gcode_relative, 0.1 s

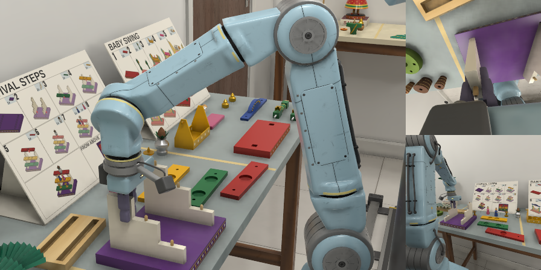R 418 141 101, 0 0 -100, -1 -100 0, 11. Camera -41 933 617, 34 -86 -37, -93 -37 0

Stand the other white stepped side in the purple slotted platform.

G91 G1 X0.0 Y0.0 Z0.0 A0.0 B0.0 C0.0 S22.5
